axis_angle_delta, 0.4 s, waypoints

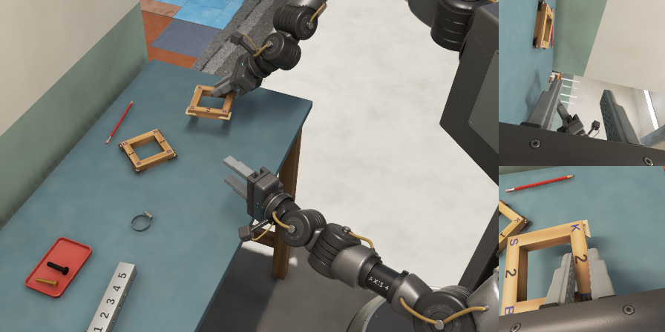R 434 -635 82, 63 -41 -66, -55 -84 -1, 16. L 524 -318 125, 36 -93 -1, 0 -1 100, 46. Camera 814 457 1014, -27 -63 -73, -92 39 1

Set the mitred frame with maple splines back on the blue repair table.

right position: -0.8 -1.2 -2.1; rotation: -0.01 -0.06 -1.00 3.2; gripper: 0.0
left position: 0.0 0.0 0.0
